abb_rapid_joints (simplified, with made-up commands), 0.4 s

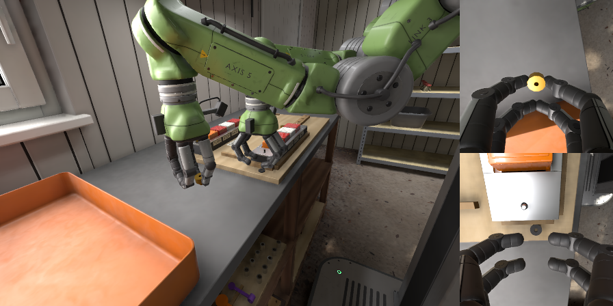R joints -53 19 20 58 138 122 12, 377 202 897, 0 -1 -100, -100 1 0, 28, tips 19 -22 131, 18 22 131, -18 22 131, -18 -23 131. L joints 32 2 22 92 112 158 58, 419 407 948, 0 -1 -100, -93 37 0, 17, tips 18 16 146, 18 -17 147, -18 -5 143, -18 6 143. Torso joints 822. Base. Camera 155 652 1152, 52 -75 -40, -83 -55 -6
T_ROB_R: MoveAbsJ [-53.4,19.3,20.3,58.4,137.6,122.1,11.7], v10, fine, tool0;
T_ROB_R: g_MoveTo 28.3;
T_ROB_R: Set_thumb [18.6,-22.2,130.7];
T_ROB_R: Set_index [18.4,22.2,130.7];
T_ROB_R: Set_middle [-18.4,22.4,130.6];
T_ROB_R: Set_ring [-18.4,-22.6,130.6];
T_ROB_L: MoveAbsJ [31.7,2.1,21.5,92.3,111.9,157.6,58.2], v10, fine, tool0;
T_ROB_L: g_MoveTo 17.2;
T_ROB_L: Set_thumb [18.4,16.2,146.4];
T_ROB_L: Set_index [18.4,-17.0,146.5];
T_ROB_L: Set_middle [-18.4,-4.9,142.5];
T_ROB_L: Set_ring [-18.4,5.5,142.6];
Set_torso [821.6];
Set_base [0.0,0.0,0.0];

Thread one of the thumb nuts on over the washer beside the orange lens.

T_ROB_R: MoveAbsJ [-53.5,20.5,17.6,57.3,140.6,117.2,14.6], v50, fine, tool0;
T_ROB_R: g_MoveTo 28.1;
T_ROB_R: Set_thumb [18.6,-22.0,130.7];
T_ROB_R: Set_index [18.4,22.9,130.9];
T_ROB_R: Set_middle [-18.4,23.2,130.7];
T_ROB_R: Set_ring [-18.4,-22.5,130.7];
T_ROB_L: MoveAbsJ [31.7,2.3,20.9,92.7,112.4,156.8,58.9], v10, fine, tool0;
T_ROB_L: g_MoveTo 2.4;
T_ROB_L: Set_thumb [18.4,-4.5,137.2];
T_ROB_L: Set_index [18.4,13.8,131.7];
T_ROB_L: Set_middle [-18.4,12.2,133.3];
T_ROB_L: Set_ring [-18.4,-11.1,132.9];
Set_base [0.0,0.1,0.0];
